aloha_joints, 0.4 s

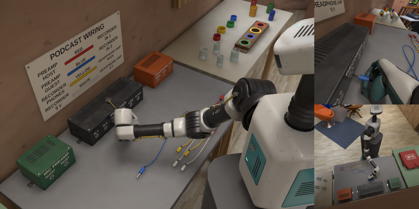R joints 13 30 62 -8 -79 141, 394 -611 29, 40 -23 -89, -72 -68 -15, 3, tips 18 34 106, 19 58 108, 6 46 63, -10 43 56, -22 42 51. Torso joints 438. Base. Camera 380 432 1106, -11 -73 -67, -99 15 0
[0.235, 0.526, 1.084, -0.143, -1.386, 2.460, 0.04, 0.018, 0.034, 0.106, 0.019, 0.058, 0.108, 0.006, 0.046, 0.063, -0.010, 0.043, 0.056, -0.022, 0.042, 0.051, 0.438, 0.000, 0.000, 0.000]

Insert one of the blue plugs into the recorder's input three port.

[0.249, 0.524, 1.066, -0.148, -1.378, 2.456, 0.00, 0.019, 0.038, 0.104, 0.020, 0.052, 0.105, 0.006, 0.045, 0.063, -0.010, 0.044, 0.055, -0.022, 0.042, 0.051, 0.438, 0.000, 0.000, 0.000]
